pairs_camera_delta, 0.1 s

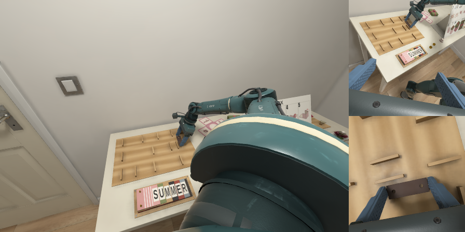R 32 132 771, -37 82 45, -24 -55 80, 75. L -280 153 188, 46 13 88, 87 16 -47, 110. Base. Camera 570, 0 -82 -58

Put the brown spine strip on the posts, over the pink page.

R: position x=-2 y=-20 z=-18 grip=-10 | L: position x=+0 y=+0 z=-1 | base forward=+0 left=+0 turn_left=+0.0
